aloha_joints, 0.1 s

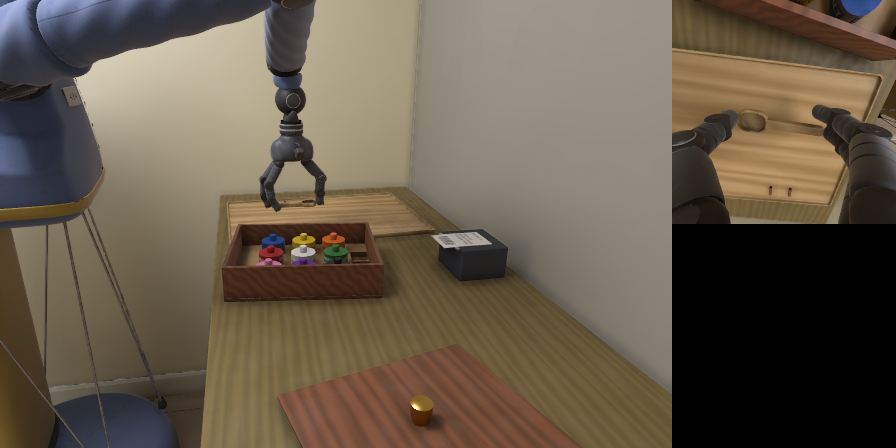R joints 108 28 -114 118 -69 7 0, 649 -71 98, 1 0 -100, -100 2 -1, 106, tips 0 -72 176, 15 46 179, -15 66 178. Torso joints 671. Base. Camera 386 -1275 475, 29 90 -34, 95 -30 1
[1.891, 0.481, -1.989, 2.059, -1.204, 0.118, -0.005, 0.70, 0.000, -0.072, 0.176, 0.015, 0.046, 0.179, -0.015, 0.066, 0.178, 0.671, 0.000, 0.000, 0.000]

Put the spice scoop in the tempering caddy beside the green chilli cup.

[1.913, 0.515, -1.996, 2.055, -1.219, 0.140, 0.112, 0.60, 0.000, -0.070, 0.176, 0.015, 0.047, 0.179, -0.015, 0.062, 0.178, 0.670, 0.000, 0.000, 0.000]
